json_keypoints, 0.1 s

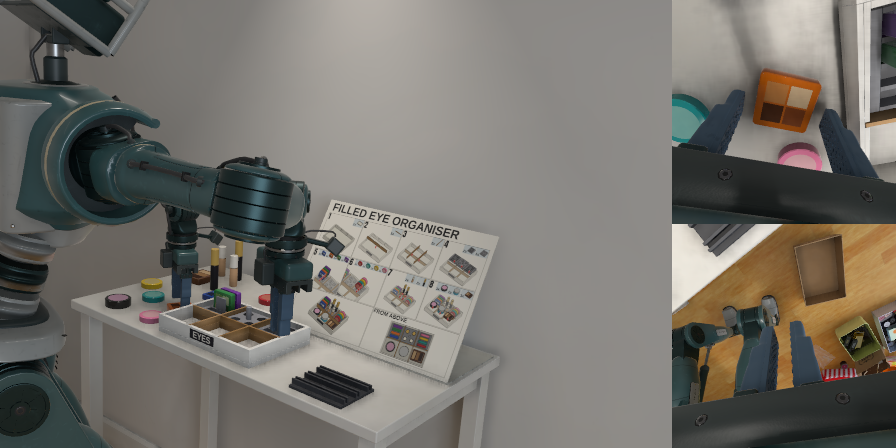R 298 -302 159, 0 0 -100, -5 -100 0, 13. L 349 222 32, 0 0 -100, -15 -99 0, 69. Base. Camera -296 -1292 604, 56 80 -23, 83 -56 7
{"right": {"points": [298.4, -302.5, 279.4, 299.1, -285.5, 159.5, 297.4, -318.3, 159.3]}, "left": {"points": [348.9, 222.1, 151.6, 342.0, 177.6, 31.7, 355.6, 265.6, 31.4]}, "base": [0.0, 0.0, 0.000]}

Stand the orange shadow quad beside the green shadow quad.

{"right": {"points": [298.3, -302.2, 279.5, 299.0, -285.1, 159.6, 297.4, -318.0, 159.4]}, "left": {"points": [348.8, 221.9, 138.6, 342.0, 177.6, 18.7, 355.5, 265.6, 18.5]}}
